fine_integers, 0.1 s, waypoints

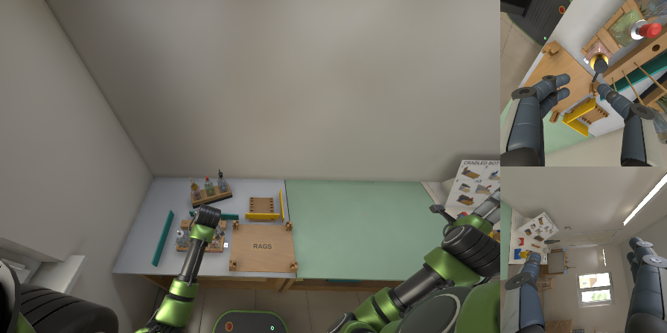R 393 -624 590, 61 -79 4, -2 3 100, 126, tips 0 -75 146, 12 74 147, -12 74 147. L 465 167 216, -1 -15 -99, 77 63 -10, 40, tips 0 29 145, 12 -28 146, -12 -28 147. Base. Camera 111 1 1051, 66 2 -75, 3 -100 0
39284,-62436,58974,14732,5048,5267,12610,0,-7487,14558,1151,7368,14672,-1152,7367,14672,46473,16675,21587,13120,27894,-2157,4034,0,2938,14549,1152,-2803,14643,-1152,-2809,14672,0,0,0

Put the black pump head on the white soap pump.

39289,-62441,58969,14795,5099,5246,12610,0,-7483,14560,1151,7360,14675,-1151,7360,14675,47343,19547,19595,13688,28266,39,4024,0,2913,14571,1151,-2783,14664,-1152,-2867,14687,-74,-45,-1
